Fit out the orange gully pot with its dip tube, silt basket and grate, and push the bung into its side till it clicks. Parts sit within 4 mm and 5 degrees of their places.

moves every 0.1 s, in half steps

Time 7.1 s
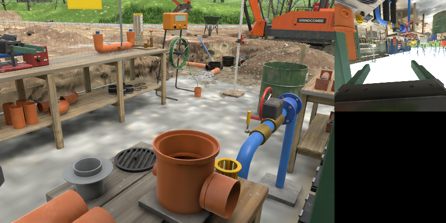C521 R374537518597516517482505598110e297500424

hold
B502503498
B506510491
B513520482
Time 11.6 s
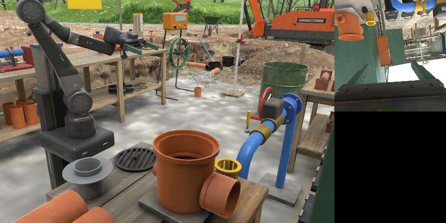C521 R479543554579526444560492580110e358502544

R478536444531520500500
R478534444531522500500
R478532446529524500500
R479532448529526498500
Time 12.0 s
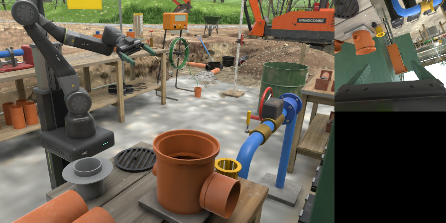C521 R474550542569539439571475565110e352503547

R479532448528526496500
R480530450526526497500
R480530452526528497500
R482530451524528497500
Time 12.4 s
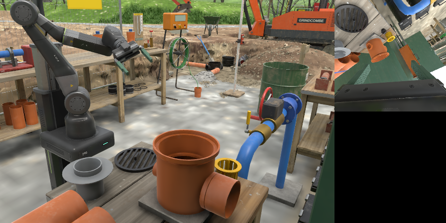C521 R469557531558550436581461543110e350503553

R481528454524528497500
R481528454524530495500
R481528454524530495500
R481528455522530496500
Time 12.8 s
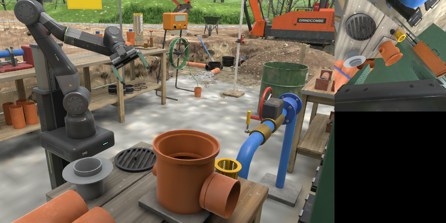C521 R465563520546561435587453517110e351502560

R482526457521530494500
R482526457521530494500
R482526457521530494500
R482526459519532493500
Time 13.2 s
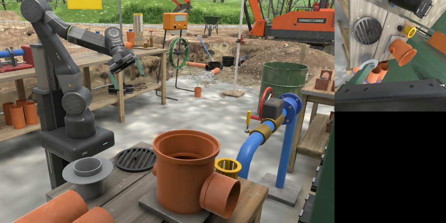C521 R461569511534569437585448490110e356500566

R482526459519532493500
R482524459519532493500
R484524459518532491500
R484524459518532491500
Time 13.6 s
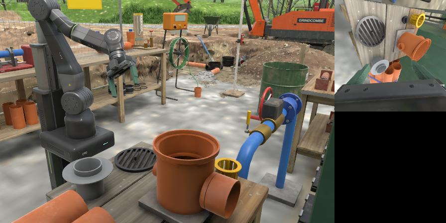C521 R457574502524576440576447462110e364498570

R482524459518532491500
R483524461518532489500
R483526461516532489500
R485524461516532489500
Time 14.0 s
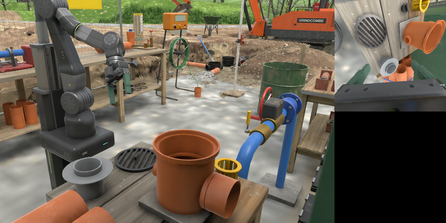C521 R453580493517582446560448439110e373497570

R485524461515532487500
R485524461515532487500
R483524461515532487500
R485524461513532488500
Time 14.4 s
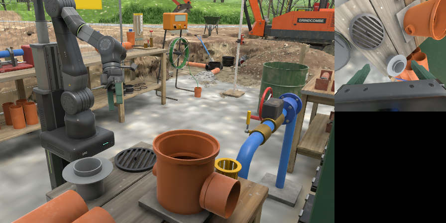C521 R450585485513587453538452421110e381496568

R484524459513532486500
R484524459513532486500
R485522461513532486500
R487524460513532486500
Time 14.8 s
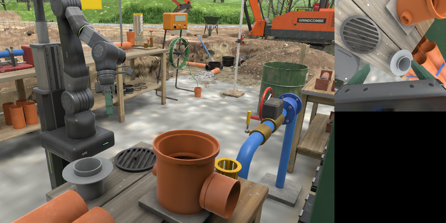C521 R447591476511590459512458410110e389495564

R486524458512532484500
R484524459512532484500
R484522459510532485500
R486524458510532485500
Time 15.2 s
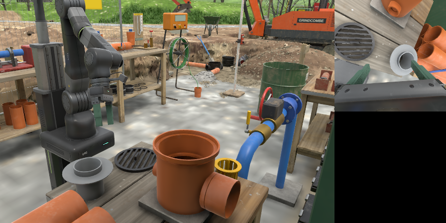C521 R444596467513593464485466407110e396495556

R486524458510532483500
R486524458510532483500
R486522458510532483500
R486522456508532483500
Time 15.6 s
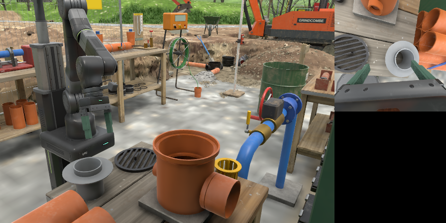C521 R441601457517593468459477412110e401497548

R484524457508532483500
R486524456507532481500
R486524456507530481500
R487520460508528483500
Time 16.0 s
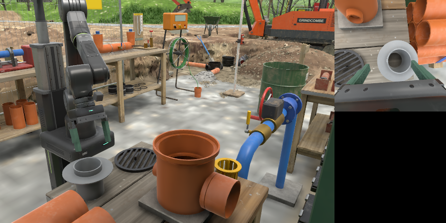C521 R438607447522593469437489423110e403499538

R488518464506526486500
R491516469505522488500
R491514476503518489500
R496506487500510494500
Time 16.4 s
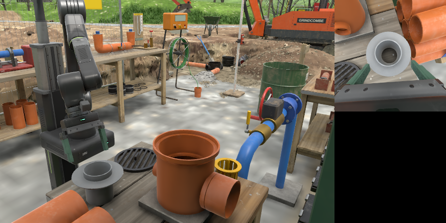C521 R436610441525592470425499433110e404501531

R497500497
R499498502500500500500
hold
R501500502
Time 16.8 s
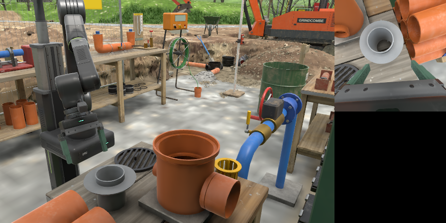C521 R435611440526591469424500436110e404501531

R504500501
R520500488500496500500
R539502475500494500500
R556506461500492500500
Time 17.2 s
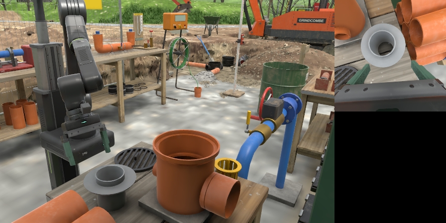C521 R439611437527591470425500434110e407503527

R564510455500492500500
R549522467500494500500
R527534484
R509538495
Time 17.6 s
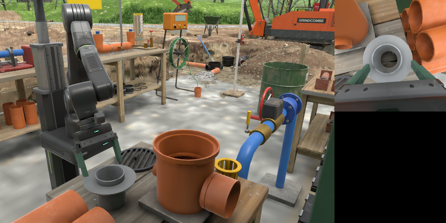C521 R450616429528592471428500431110e413507519

R500534500
R499520502
hold
hold
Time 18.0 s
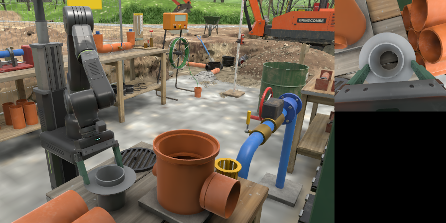C521 R450621429528592471428500431110e415509516

R499496502498500501474
hold
hold
hold
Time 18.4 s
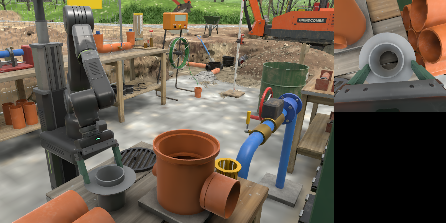C521 R450621429528591471428500431098e415509516

hold
hold
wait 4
R497498503
hold
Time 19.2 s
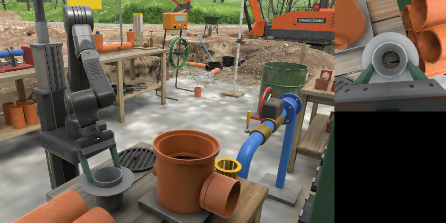C521 R450621429528591471428500431088e414509516

hold
hold
R501498502500500500522
hold
hold
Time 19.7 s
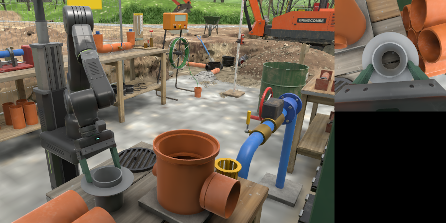C521 R450621429528591471428500431102e414509516

hold
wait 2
R501496502
R505492496500498500500
R511490489
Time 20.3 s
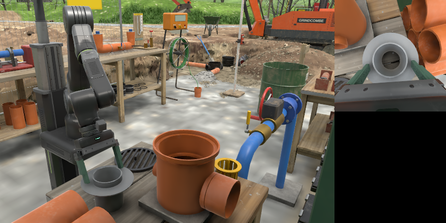C521 R450620429528591471428500430110e415509516

R514498484
R514506484
R508506492
hold
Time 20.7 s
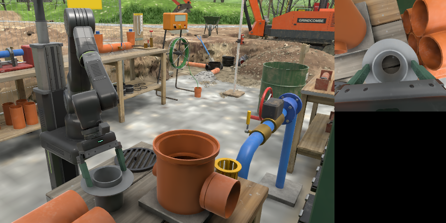C521 R453621425528592471429500430110e416511514

R499496502
R499496502500500500474
hold
hold
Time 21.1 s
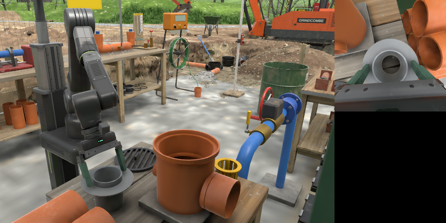C521 R453621425528592471429500430110e416511514

hold
hold
hold
hold
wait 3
